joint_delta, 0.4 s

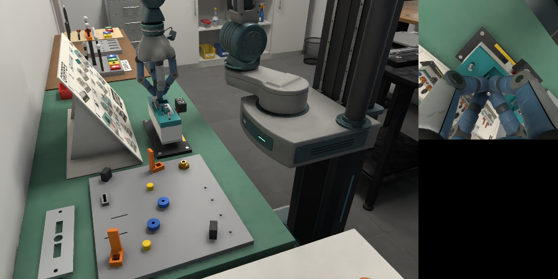R joints 67 -71 -5 126 0 59 -85, 399 -135 989, 0 0 -100, 2 100 0, 6, tips 0 -11 156, 12 0 157, 0 13 157, -12 0 157. Torso joints 591. Base. Camera 574 739 1359, -30 -80 -53, -93 36 -1

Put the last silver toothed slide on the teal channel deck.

R500502506504494494503494t500518489i470500479m500471480r531500478
